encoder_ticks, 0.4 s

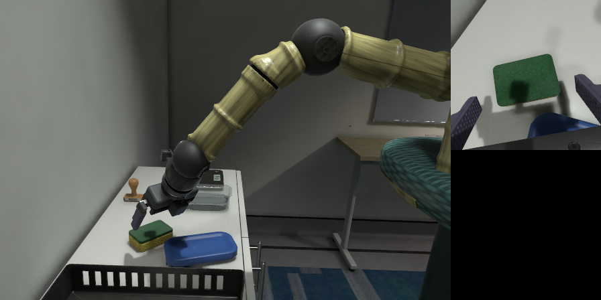R joints -94 72 -2 69 120 -28 103, 122 693 83, 42 39 -82, 68 -73 0, 110. Torso joints 792. Camera -590 546 479, 95 -1 -30, 0 -100 4
976,2868,2020,2835,3413,1729,3218,110,792

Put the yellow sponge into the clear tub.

972,2877,2009,2831,3404,1742,3232,110,792
